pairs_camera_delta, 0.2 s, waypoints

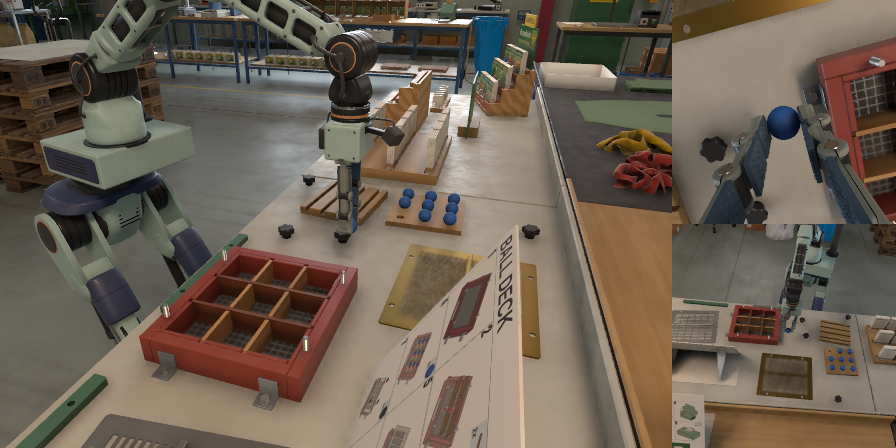R 23 -12 847, 0 88 47, -31 44 -84, 28. Base. Camera 500, 0 -89 -46

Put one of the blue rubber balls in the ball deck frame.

position x=-30 y=+23 z=-44 rotation rx=-0.1 ry=+0.0 rz=+0.1 grip=-6
